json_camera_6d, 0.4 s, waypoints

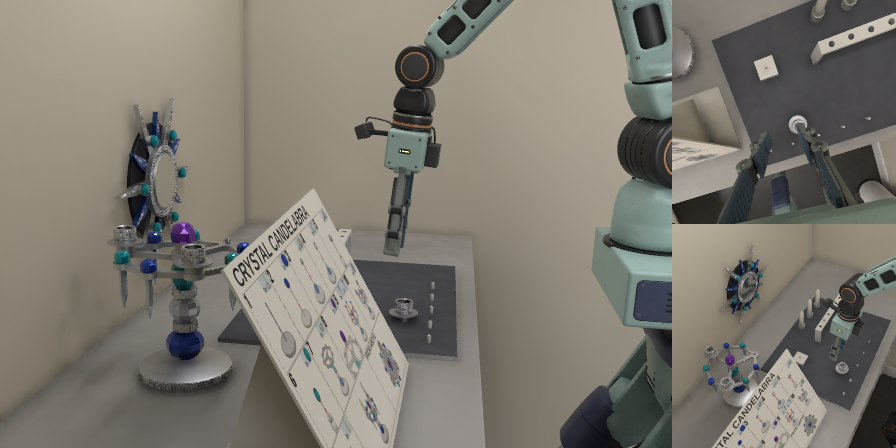R 98 24 1244, -12 96 25, 22 -22 95, 45. Base. Camera 1268, 2 -97 -23
{"arm": {"position": [0.098, 0.024, 1.244], "rotation": [-0.968, -0.167, 0.185, 0.220, -0.220, 0.951], "gripper": 0.045}, "base": [0.000, 0.000, 0.000]}

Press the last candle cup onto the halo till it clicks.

{"arm": {"position": [0.123, 0.081, 1.285], "rotation": [-0.951, -0.172, 0.257, 0.291, -0.213, 0.933], "gripper": 0.045}, "base": [0.000, 0.000, 0.000]}
